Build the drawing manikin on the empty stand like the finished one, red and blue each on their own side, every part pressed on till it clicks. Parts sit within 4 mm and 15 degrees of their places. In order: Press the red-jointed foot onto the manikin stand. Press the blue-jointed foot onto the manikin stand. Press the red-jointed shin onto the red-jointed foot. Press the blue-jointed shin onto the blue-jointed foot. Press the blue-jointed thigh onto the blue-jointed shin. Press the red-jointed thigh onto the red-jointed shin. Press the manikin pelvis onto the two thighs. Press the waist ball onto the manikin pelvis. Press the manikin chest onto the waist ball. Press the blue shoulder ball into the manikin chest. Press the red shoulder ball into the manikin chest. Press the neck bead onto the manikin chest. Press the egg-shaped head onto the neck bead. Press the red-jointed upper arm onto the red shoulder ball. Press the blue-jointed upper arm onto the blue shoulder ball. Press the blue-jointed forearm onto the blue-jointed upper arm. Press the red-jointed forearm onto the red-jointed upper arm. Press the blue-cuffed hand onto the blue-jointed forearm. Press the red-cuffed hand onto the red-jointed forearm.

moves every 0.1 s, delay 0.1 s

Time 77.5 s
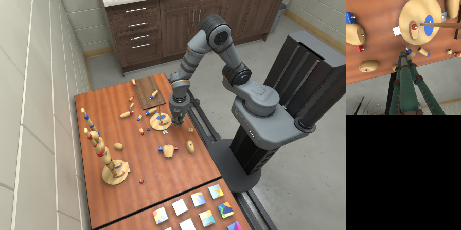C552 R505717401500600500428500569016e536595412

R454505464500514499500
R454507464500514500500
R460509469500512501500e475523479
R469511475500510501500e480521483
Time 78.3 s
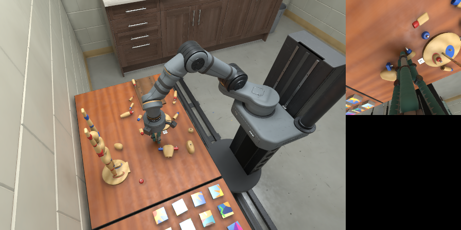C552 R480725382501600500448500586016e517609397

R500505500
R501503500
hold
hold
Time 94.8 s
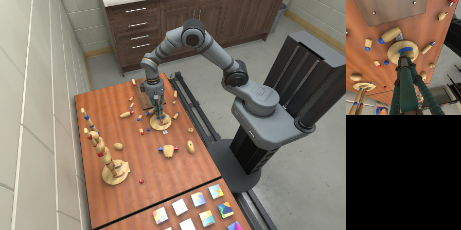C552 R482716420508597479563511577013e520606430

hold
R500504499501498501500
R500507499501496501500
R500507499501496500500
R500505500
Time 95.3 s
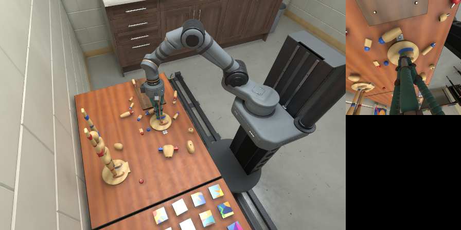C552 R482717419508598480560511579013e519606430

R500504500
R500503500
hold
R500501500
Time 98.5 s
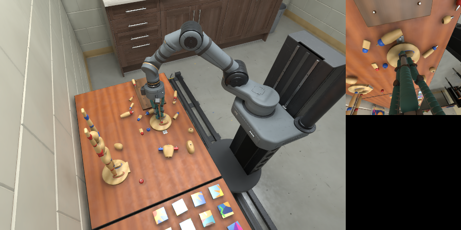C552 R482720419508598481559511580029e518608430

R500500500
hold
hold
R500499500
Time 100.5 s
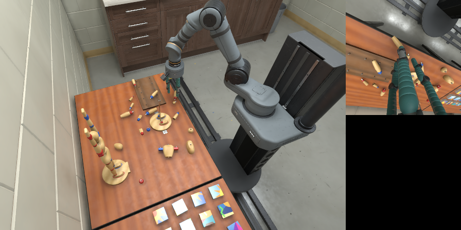C552 R506714460500600499600500495051e540594446

R504512508502505500500
R501508502
R500504500
R500502500
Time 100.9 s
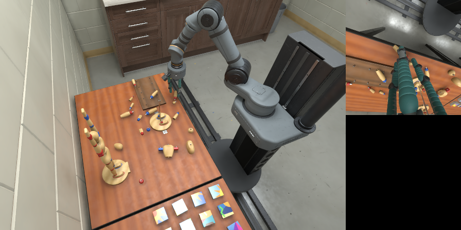C552 R507718463500600501600500490051e538596447

hold
hold
hold
R500506499500501500500
R501512499
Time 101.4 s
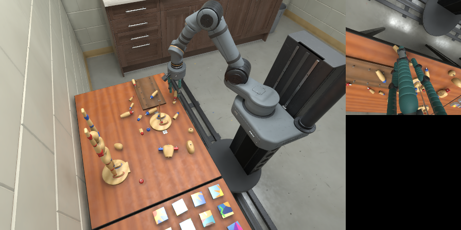C552 R507718463500600501600500490051e537596448

R501518500
R500520501
R500516500
R499509500
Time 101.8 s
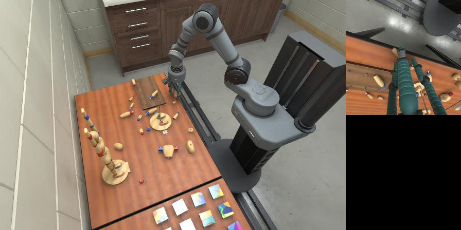C552 R508726462500600501599500489051e533601450

hold
R500501500
hold
hold
R500500500501500500460
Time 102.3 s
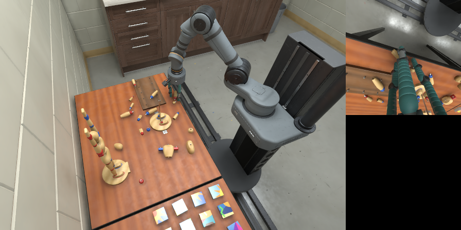C552 R508728462500600501599500490051e532601450

R500500500501500500460
R500500500500500500460
R500500500500500500460
R500500501500500500465
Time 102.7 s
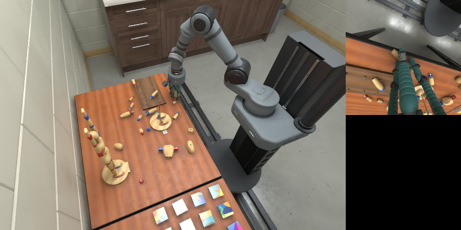C552 R508727462500600501599500489031e532601450

R500500500
hold
hold
R500499500
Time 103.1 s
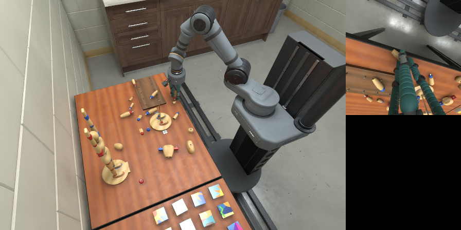C552 R508728462500600501599500489028e532601450

R500497500
R500493500
R500486500
R500480499500499499500e515490497
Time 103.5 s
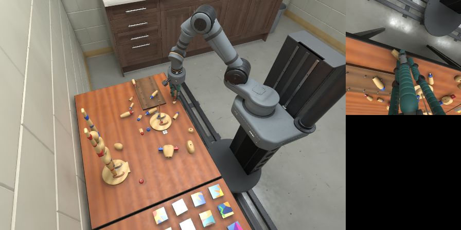C552 R507725462500600501599500490028e534599449

R500474496500495497500e514489493
R500470493499489494500
R499470488499482489500
R499472485500475485500
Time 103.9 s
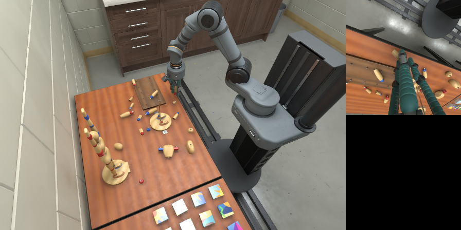C552 R507714460506600501600494501028e538595444

R499475483500472483500
R498477483501471483500
R498479483501471482500
R498481482502470482500
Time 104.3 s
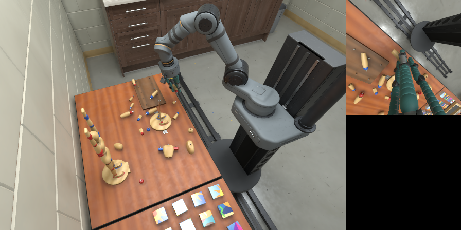C552 R507703454527596509587472540028e530596435

R498483482502470482500
R498484483503470482500
R497485483503471483500
R497487483504471483500
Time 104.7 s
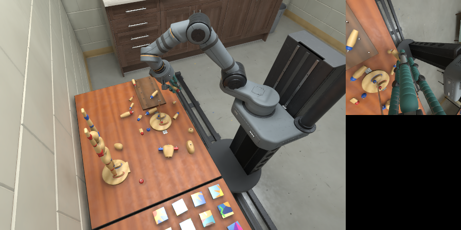C552 R506695446543586527552452570028e522599421

R497488483504470482500
R497489484505471482500
R496491484506471483500
R496492484506471483500
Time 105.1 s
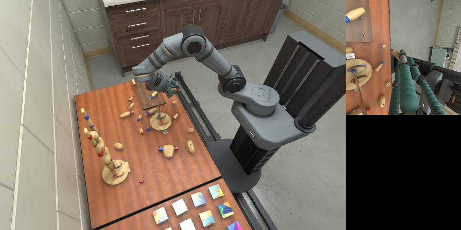C552 R504690439547572552504440580028e517602405

R496493483507471484500
R495495483508472484500
R495497483508472484500
R495498483508472484500
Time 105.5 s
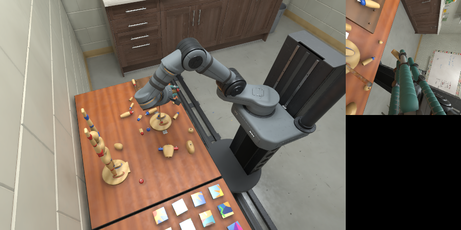C552 R502687432534555576457437565028e516605388

R494500483509471485500
R494501482510472485500
R493503482511472486500
R493505482511472486500e513514465
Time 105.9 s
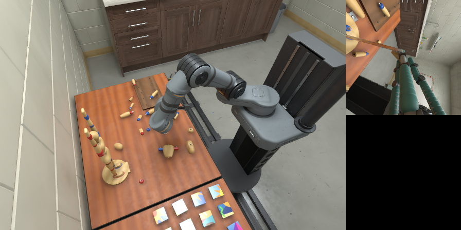C552 R499687425508538592422445529028e519610371

R494507481511472486500
R494508481512472487500
R493510479513472488500
R493512479513472488500
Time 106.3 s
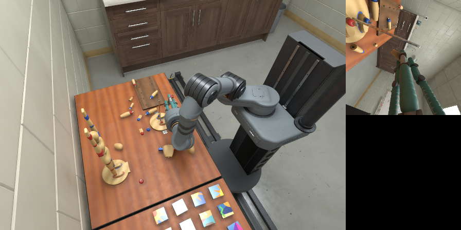C552 R496690417473522594409461483028e526618355

R493514479513473489500
R493516479514473490500
R493519480514474491500
R492521483513476492500
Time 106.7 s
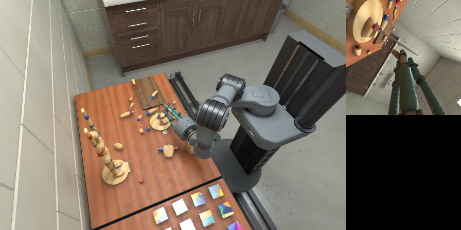C552 R493697407439510579421484441028e536633339

R488520491509482493500
R486517500506488495500
R487511505502494498500
R491506505
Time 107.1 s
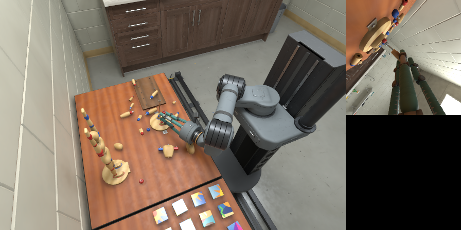C552 R488705405423507563437499423028e537645338

R496503503
R498501502
hold
hold
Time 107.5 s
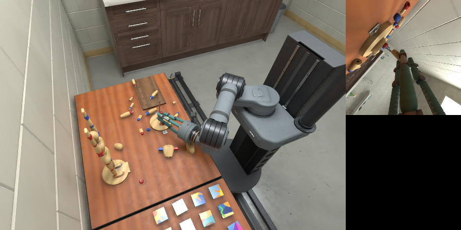C552 R486706406422507563437498422028e535646340

hold
R500504501501500500500
R499507502
R499507502
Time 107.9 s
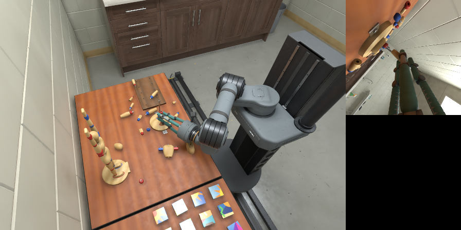C552 R486707406422507563437499422028e534648340

R500505501
R500503500
R500503499
R500503500500500499500
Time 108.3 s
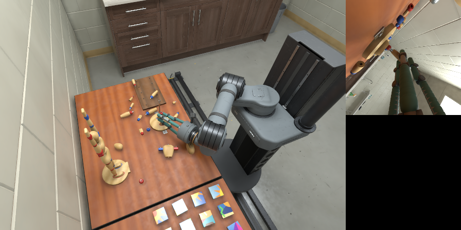C552 R486709407422506563437499422028e534649340

R499503500
hold
hold
hold
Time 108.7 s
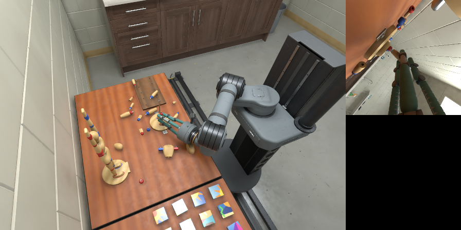C552 R486709407422507563437499422028e534650340

R500502500
R500504500
R500504500
R500504501
R499506501499500499500
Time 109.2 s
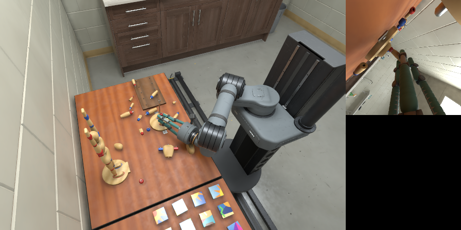C552 R486710407422506563437499422028e534651339

R499508500499500497500
R499510500
R499511500499499496500
hold
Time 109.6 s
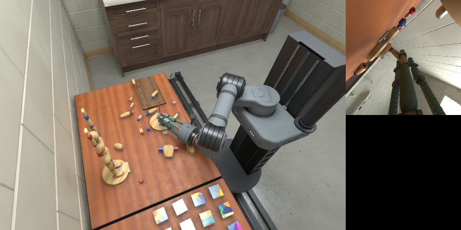C552 R486711406422506563437499422028e534652339

R499511501498500496500
hold
hold
R499507501499500497500
R499503501499500498500
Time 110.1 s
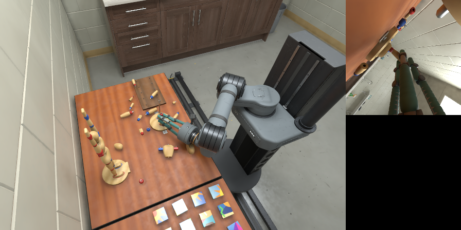C552 R486711406422506562438499422028e534652339

R499500501
R499499501500500500500
R499498501
hold
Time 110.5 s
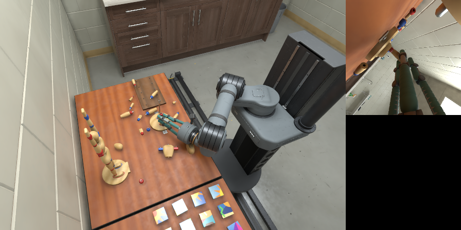C552 R486711406422507562437500422028e534651339

hold
R500498501500500501515
hold
hold
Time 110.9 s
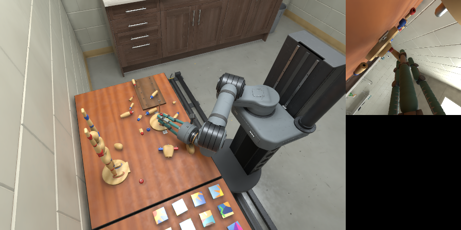C552 R486710407422507562437499422034e534650340

hold
hold
hold
R501500499
R503498497
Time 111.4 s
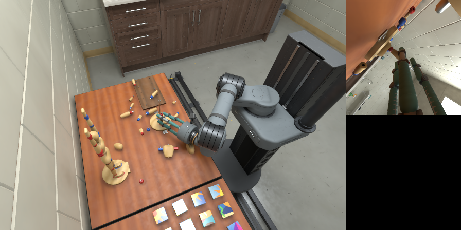C552 R486710407422507562437499422043e534651339

R507494494
R512489491
R516483493499503501500
R518478500496509502500e512470498
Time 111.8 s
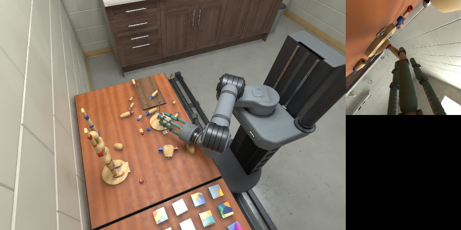C552 R490707404422507562437499422043e541646335

R518476514493516503500
R518477528489524505500
R518480535487529507500
R518485536486531508500
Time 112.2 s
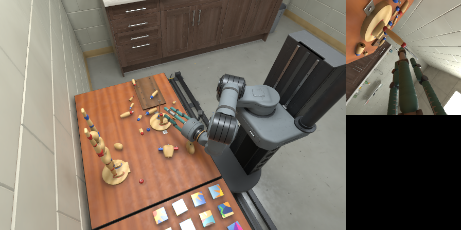C552 R498697411441512580419486443043e535627343

R519489532486531508500
R519493527486531508500
R518497522486531509500
R516500517486530509500
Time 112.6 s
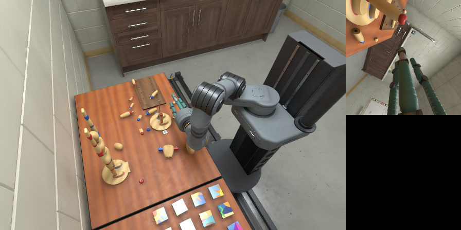C552 R506692424481527594406467490043e525613362

R512502513486530509500
R509503509485530510500
R504505506485529511500
R499506504485528512500
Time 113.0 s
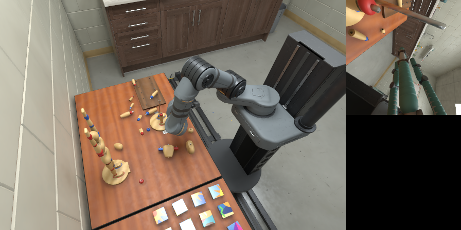C552 R511693429517547586419458539043e520605381

R493507503485528512500
R487507503484528513500
R480507504484528515500
R475506506485527516500
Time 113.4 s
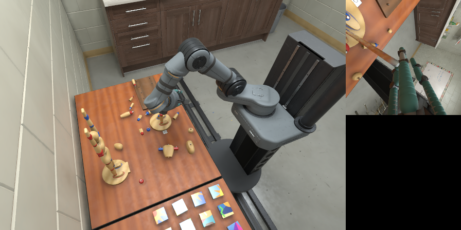C552 R507696430538570560453459578043e518602399

R470506509486526517500
R465508513486526518500
R461512520487526520500
R457516526488525521500
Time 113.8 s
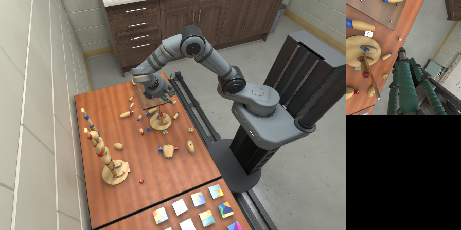C552 R493699435536589528498471596043e517602417

R455518532488524522500
R456518538490522522500
R462519538492519519500e505512541
R472522530494514515500
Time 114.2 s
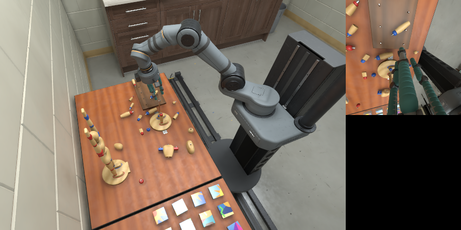C552 R475706450512599505538491592043e517607435

R483521519497509510500
R492516508499504506500
R498511501
R500506499
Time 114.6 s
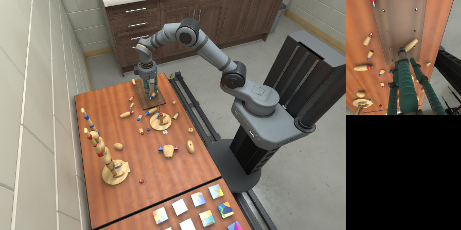C552 R469714457500600500549500587043e517610441

hold
hold
hold
R500500500
